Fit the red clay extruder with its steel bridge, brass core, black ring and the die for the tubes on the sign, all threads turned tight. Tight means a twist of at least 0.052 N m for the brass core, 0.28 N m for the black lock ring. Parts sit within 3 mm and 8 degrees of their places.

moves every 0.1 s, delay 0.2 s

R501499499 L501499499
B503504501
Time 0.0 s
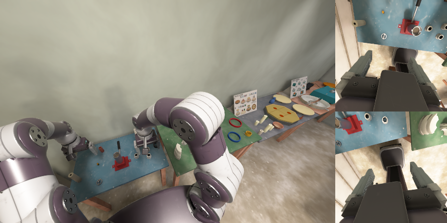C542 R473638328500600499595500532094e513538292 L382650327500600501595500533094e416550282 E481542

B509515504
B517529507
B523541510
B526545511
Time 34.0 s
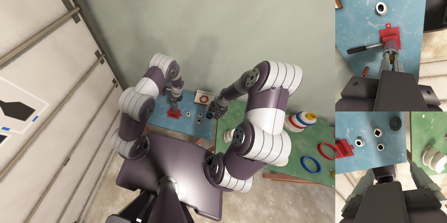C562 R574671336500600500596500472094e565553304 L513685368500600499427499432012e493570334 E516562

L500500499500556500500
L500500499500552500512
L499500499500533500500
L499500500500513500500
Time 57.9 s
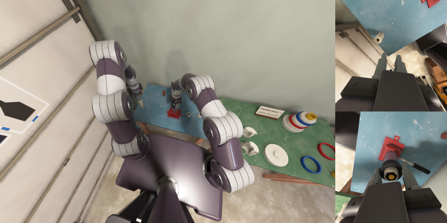C562 R513688367500600500490500600052e528581321 L444670373501600500550500413024e451556332 E516562

R500500499500557500500
R500500499501557500500
R500500499501557500500
R500500499501558500500
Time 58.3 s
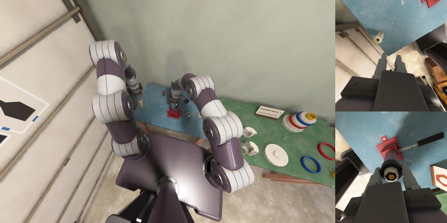C562 R513688367500600500567500575052e529581321 L444670373501600500550500413024e451556332 E516562

R500500499501558500500
R501500499501558500500
R501500499501557500500
R501500499501557500500
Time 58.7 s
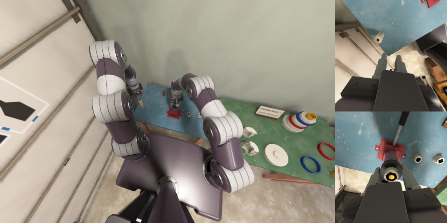C562 R513688367500600499600500500052e529581321 L444670373501600500550500413024e451556332 E516562

R501500499501557500500
R501500499501556500500
R501500499501556500500
R501500498500557500500
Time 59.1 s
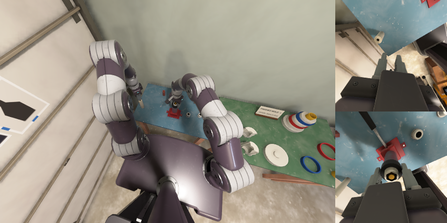C562 R513688367499600499568500427052e529581321 L444670373501600500550500413024e452556332 E516562

R501500498500557500500
R501500498500557499500
R501500498500556499500
R501500498500557500500
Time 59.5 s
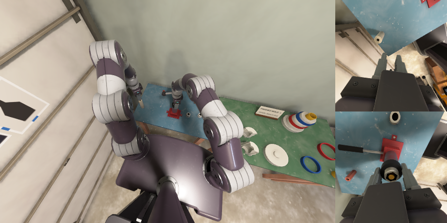C562 R513688367499600500492500400052e529581321 L444670373501600500550500413024e452556332 E516562

R501500498500557500500
R501500498500553499513
R501500498500534500500
hold
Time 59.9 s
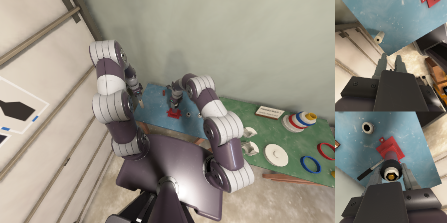C562 R513688367500600500422500437065e529581321 L444670373501600500550500413024e452556332 E516562

hold
R500499499500496500500
R500499499500477500500
R500499499500456500500
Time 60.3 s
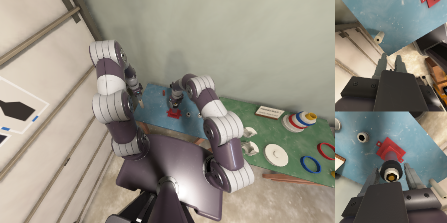C562 R513688367499600500417499445065e529581321 L444670373501600500550500413024e452556332 E516562

R501499499500445500500
R501499499500444500500e499498503 Le500501500
R501499499500444500500
R500499499500443500500
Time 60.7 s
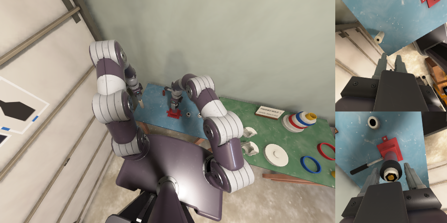C562 R513688367500600500473499404065e529582321 L444671373501600500550500413024e452557332 E516562

R500499499500444500500
R501499499500443500500
R501499498500443500500
R501499499500444500500
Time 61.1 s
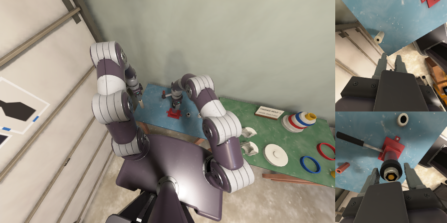C562 R513689367500600500553500415065e528582321 L444671373501600500550500413024e452557332 E516562

R500499499500443500500
R501499499500443500500
R501499499500443500500
R501499499500444500500
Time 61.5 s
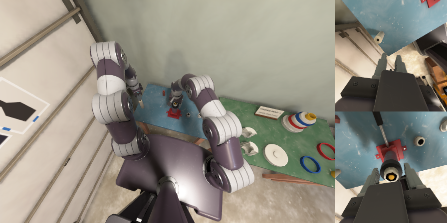C562 R513689367500600500598500482065e528582321 L444671373501600500550500413024e452557332 E516562

R500499499500444500500
R500499499500443500500
R501499499500443499500
R501499499500444499500
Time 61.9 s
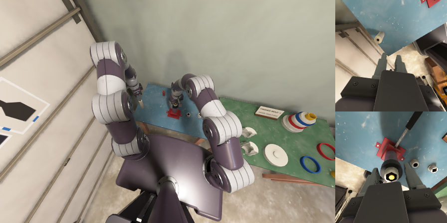C562 R513689367500600500580500560065e529582321 L444671373501600500550500413024e452557332 E516562

R501499499500443500500
R501499499500443500500
R501499499500444500500
R500499499500444500500
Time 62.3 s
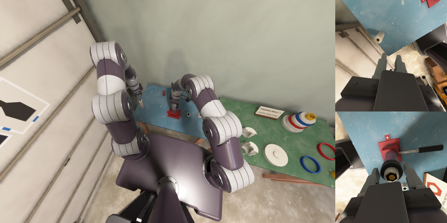C562 R513689367500600500510500599065e529582321 L444671373501600500550500413024e452557332 E516562

R500499499500444500500
R500499498500443500500
R501499498500443500500
R501499499500444500500
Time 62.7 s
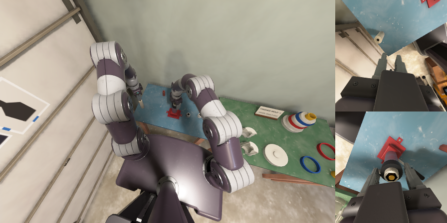C562 R513689367500600500434500575065e529582321 L444671373501600500550500413024e452557332 E516562

R501499499500443500500
R500499499500447500500
R500499499500467500500
R501499499500487500500
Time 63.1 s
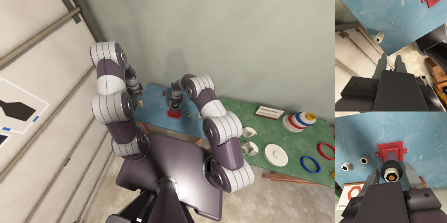C562 R513689367500600500400500504065e529582321 L444671373501600500550500413024e452557332 E516562

R501499499
R501499499501501500472
hold
R500499499500500500500
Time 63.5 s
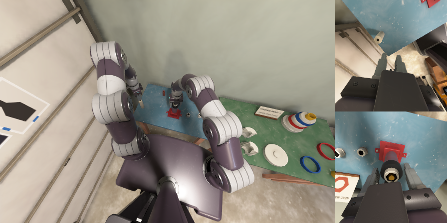C562 R513689367500600500400500492063e529582321 L444671373501600500550500413024e452557332 E516562

hold
hold
hold
R501499499500523500500
R501499499500546500500
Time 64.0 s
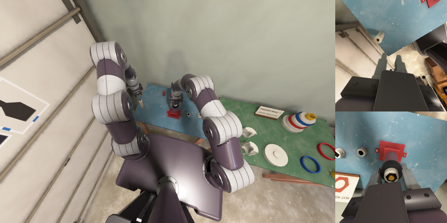C562 R513689367500600500400500492052e528582321 L444671373501600500550500413024e451557332 E516562

R501499499500556500500
R501499499501557500500
R501499499501557500500
R501499499501554500500
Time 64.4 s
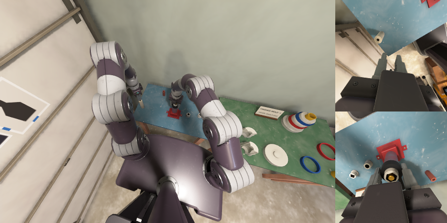C562 R513689367500600500421500561052e529582321 L444671373501600500550500413024e452557332 E516562

R501499499501541500500
R502499499501528500500
R502499498501520500500
R502499498501519500500
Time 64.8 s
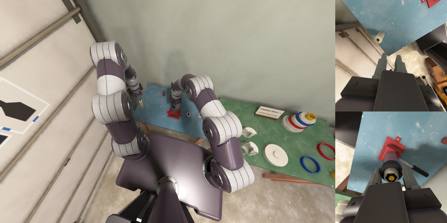C562 R513689367500600500471501596052e529582321 L444671373501600500550500413024e452557332 E516562

R502499498501519500500
R502499498501518500500
R502499498501518500500
R502499498501519500500
